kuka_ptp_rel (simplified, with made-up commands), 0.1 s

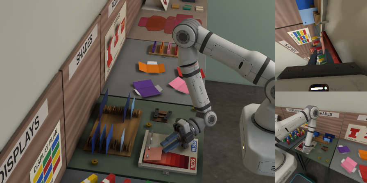R joints 18 68 138 121 86 75, 458 72 56, 68 68 -28, -29 -10 -95, 26. Torso joints 603. Base. Camera 413 1366 1067, 11 -85 -51, -99 -16 5

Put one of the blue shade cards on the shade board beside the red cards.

PTP_REL {A1 1.10, A2 -0.28, A3 -0.11, A4 -1.93, A5 -0.92, A6 -1.72}
GRIP(13.8)
